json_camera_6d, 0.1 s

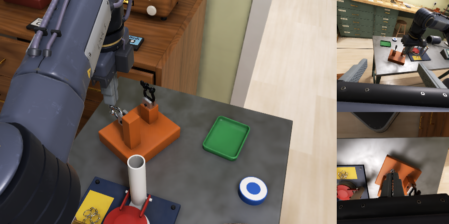R -106 -29 625, -2 69 72, 26 -69 67, 2. L -250 -353 665, 68 73 -8, -57 45 -69, 110. Camera 555, 3 -69 -72
{"right": {"position": [-0.106, -0.029, 0.625], "rotation": [-0.965, -0.204, 0.166, 0.262, -0.691, 0.674], "gripper": 0.002}, "left": {"position": [-0.250, -0.353, 0.665], "rotation": [0.463, -0.514, -0.722, -0.569, 0.452, -0.687], "gripper": 0.110}}

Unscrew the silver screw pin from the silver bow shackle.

{"right": {"position": [-0.106, -0.029, 0.624], "rotation": [-0.967, -0.199, 0.156, 0.252, -0.693, 0.676], "gripper": 0.000}, "left": {"position": [-0.251, -0.352, 0.665], "rotation": [0.462, -0.514, -0.722, -0.569, 0.453, -0.686], "gripper": 0.110}}
